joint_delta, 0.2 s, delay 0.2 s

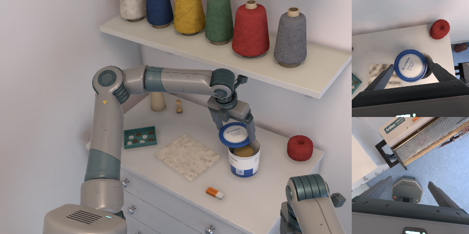R joints 117 14 -89 96 -64 95 -97, 522 15 169, 0 0 -100, 0 -100 0, 128. L joints -20 118 28 104 101 -82 67, 548 545 150, 22 20 -96, 65 -76 -1, 116. Torso joints 482. Camera 200 -510 1113, 11 78 -62, 97 -22 -10

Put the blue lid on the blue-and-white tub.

R500500500501500499501500 L461527517522509536539497
